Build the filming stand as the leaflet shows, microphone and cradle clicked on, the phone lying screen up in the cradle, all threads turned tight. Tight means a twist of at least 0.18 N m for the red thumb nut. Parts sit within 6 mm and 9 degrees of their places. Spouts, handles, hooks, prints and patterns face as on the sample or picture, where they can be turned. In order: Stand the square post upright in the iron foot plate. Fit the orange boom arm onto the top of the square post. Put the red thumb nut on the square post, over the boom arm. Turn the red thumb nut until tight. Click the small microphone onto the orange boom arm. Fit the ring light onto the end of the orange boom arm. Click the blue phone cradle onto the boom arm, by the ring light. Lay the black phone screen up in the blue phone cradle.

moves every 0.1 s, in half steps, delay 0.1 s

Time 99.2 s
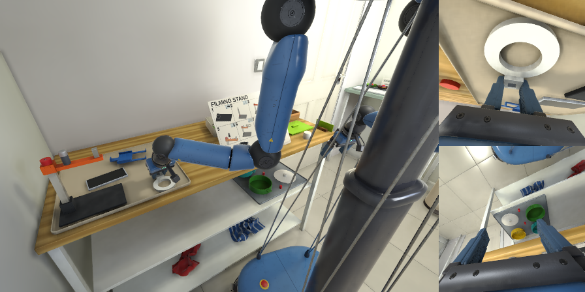C529 R628625449490594534404500472094e663559356 L434629420466582547418499442032e533583384

L498470499
L495450496499494498500
L488430491497486495500
L481422486496476493500
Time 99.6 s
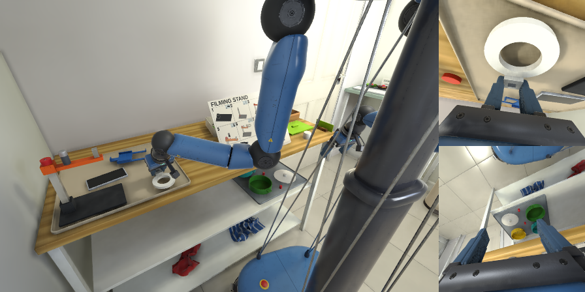C529 R628625449490594534404500472094e663559356 L433621419465583545421500439031e531583384

L476424483494468492500
L474432482494464492500
L472440480496464493500
L470446479495464495500
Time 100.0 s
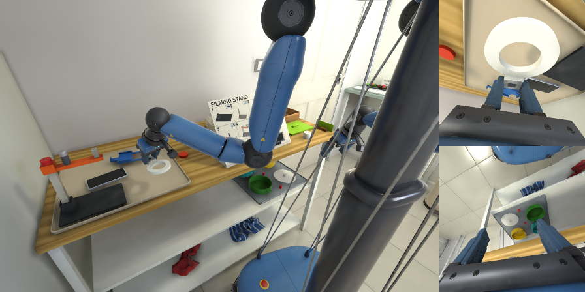C529 R628625449490594534404500472094e663559356 L428605415461586532438501422031e523582385

L471446478495464496500
L471446476497462497500
L471444476496462499500
L469442475496462501500
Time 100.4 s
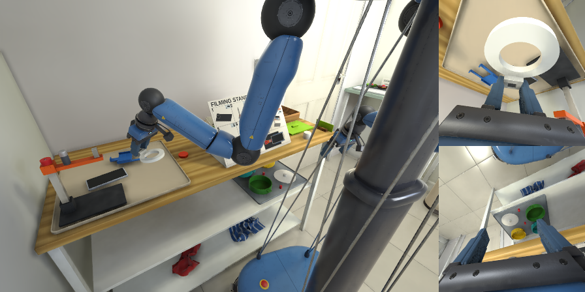C529 R628625449490594534404500472094e663559356 L421593410456588518463500407031e514580388

L468442473497464503500
L467440470499464504500
L467440468499462504500
L467442468496462505500
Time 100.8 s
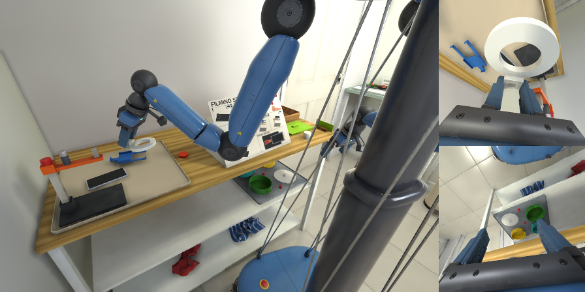C529 R628625449490594534404500472094e663559356 L414580404451587503490498401031e504577390

L465448470498464508500
L463456469498464508500
L459466468498464508500
L457478468500462508500
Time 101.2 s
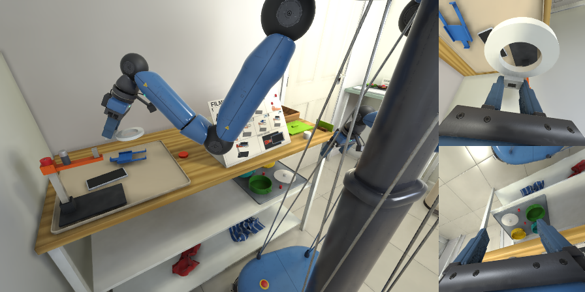C529 R628625449490594534404500472094e663559356 L407571398449585489515497401031e496573392

L455492467500464508500
L458504470500468506500
L463512475500474506500
L477518485501482504500
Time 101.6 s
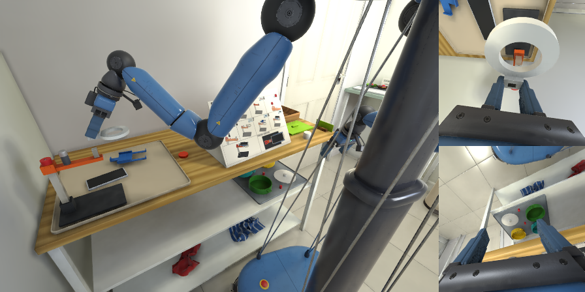C529 R628625449490594534404500472094e663559356 L397569390449582474543498410031e489569393

L489518493499490504500
L497510497
L500502500500500500500
hold
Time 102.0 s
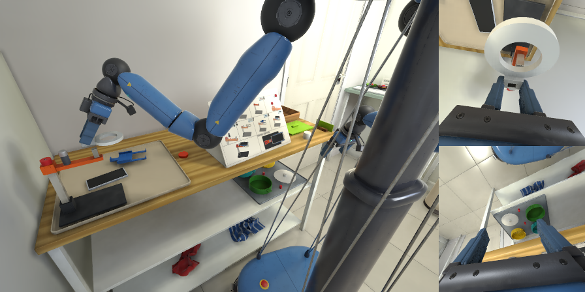C529 R628625449490594534404500472094e663559356 L394572389449581470549499413031e489569393

hold
L511504497
L520508495502502499500
L519514497
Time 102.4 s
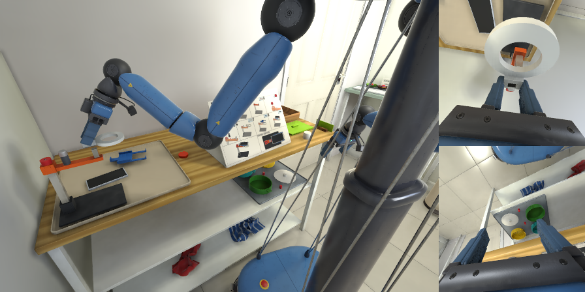C529 R627625449490594534404500472094e663559356 L396573388449581471548500413031e491570392

L513520497501500498500
L506520500
L502518501
L500522500
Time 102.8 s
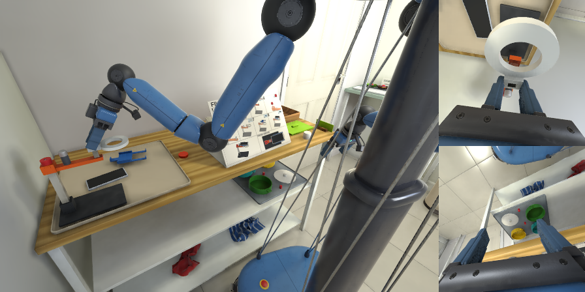C529 R628625449490594534404500472094e663559356 L398577388450582472548499413031e494572392

L500528500
L500528500
L502524501
L502514501
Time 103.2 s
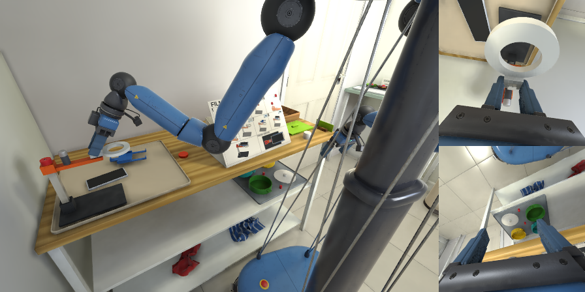C529 R628625449490594534404500472094e663559356 L398583388450582472549499413031e496573391

hold
hold
L498500499500500500540
L498500499500500500540
L500500500500500500540
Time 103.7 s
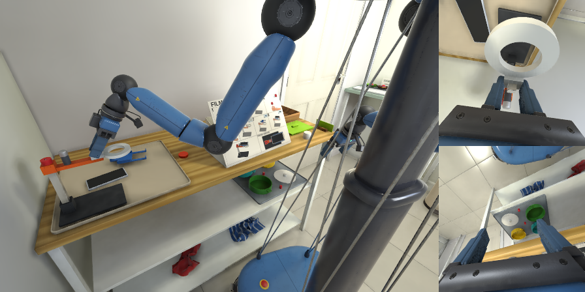C529 R628625449490594534404500472094e663559356 L398584388449581471548499413031e497573391

L500500500500500500540
L500500500500500500540
L500500500500500500534
hold
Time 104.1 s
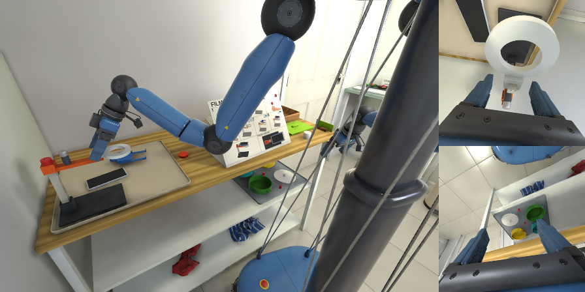C529 R628625449490594534404500472094e663559356 L398584388449581471548499413071e497573391

hold
hold
hold
L500498500
L504488501
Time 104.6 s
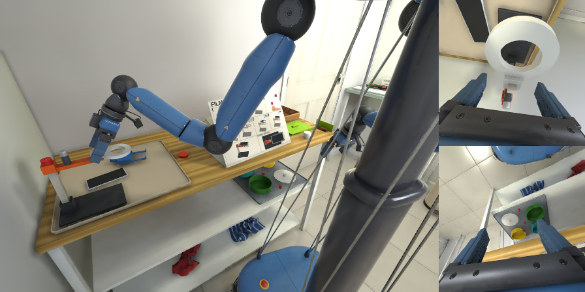C529 R628625449490594534404500472094e663559356 L398584388449581471548499413094e497573391

L508476508
L512458524501502498500
L514446541
L509456567501504498500
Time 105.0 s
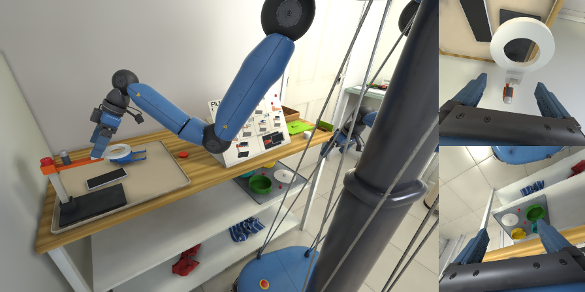C529 R628625449490594534404500472094e663559356 L400577392450582472548499412094e494572394

L499474589501506496500
L490498599500508494500
L483518599501510496500
L479538594501510496500
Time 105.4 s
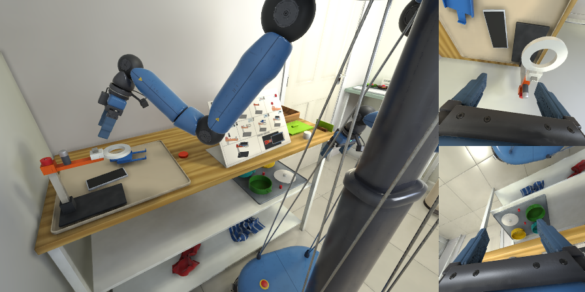C529 R628625449490594534404500472094e663559356 L399573411451583474543498410094e490568403

L476550587501510498500
L478560581502510499500
L483568576502510501500
L486572573501508502500
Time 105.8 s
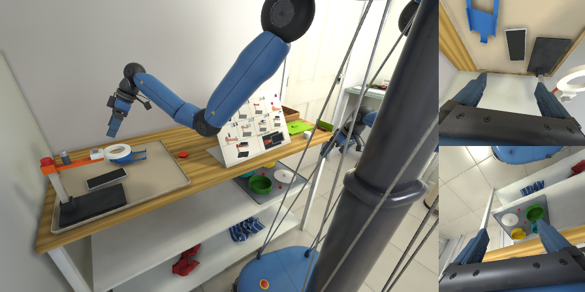C529 R628625449490594534404500472094e663559356 L394585430451584478537498407094e489565409

L489576572501508502500
L490580566503508505500
L491582558503506505500
L490580545503504505500
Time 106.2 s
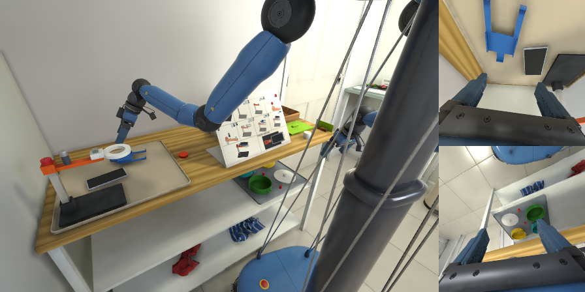C529 R628625449490594534404500472094e663559356 L392600443448583481532499405094e489564413

L487574532503504505500
L489556516
L491534504
L496516499
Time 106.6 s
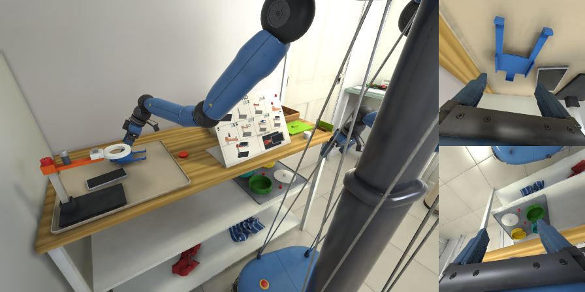C529 R628625449490594534404500472094e663559356 L390615451446582483530500405094e488562416

hold
hold
hold
L497510497
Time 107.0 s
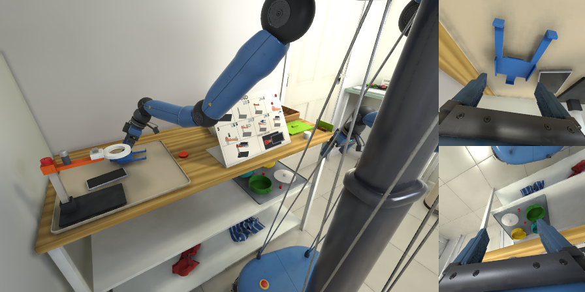C529 R628625449490594534404500472094e663559356 L389617451445582484530501405094e487561416

L493520496498502499500
L488530497
L486536496
L488532497
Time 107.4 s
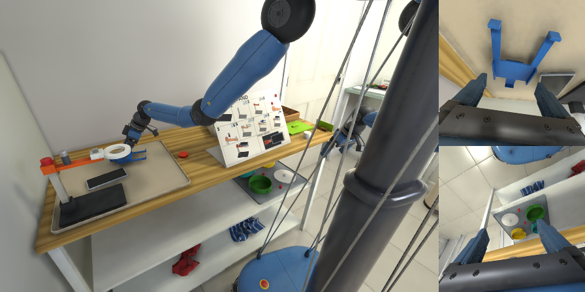C529 R628625449490594534404500472094e663559356 L388621450445582483529500404094e486560417

L492524498
hold
L501502498
hold
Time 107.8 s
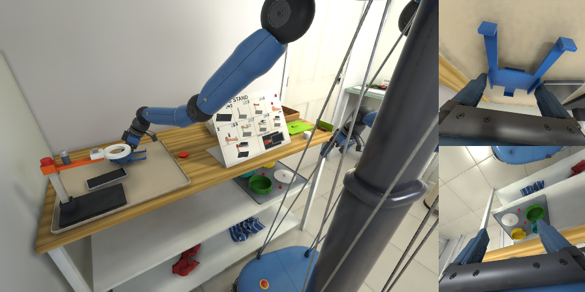C529 R628625449490594534404500472094e663559356 L386627450445582483529500404094e483557418

hold
L500500500500500500460
L500500500500500500460
L500500500500500500460
hold
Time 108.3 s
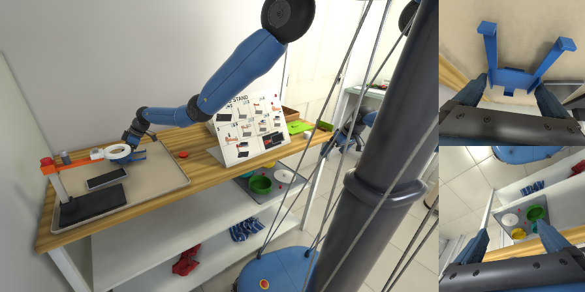C529 R628625449490594534404500472094e663559356 L386627450445582483529500404091e483557418

L500500500500500500460
L500498500500500500460
L500496500500500500490
L500488500500500500490
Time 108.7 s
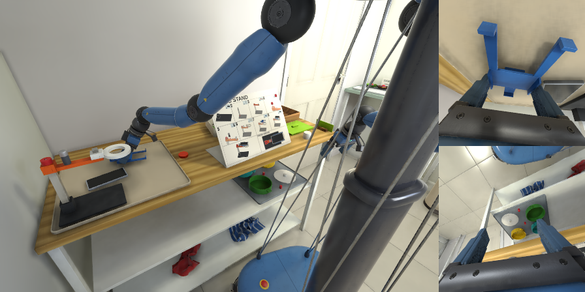C529 R628625449490594534404500472094e663559356 L386627450445582483529500404080e483557418

L501474498500500500490
L503448490500498500500
L504428478
L506416464501496498500
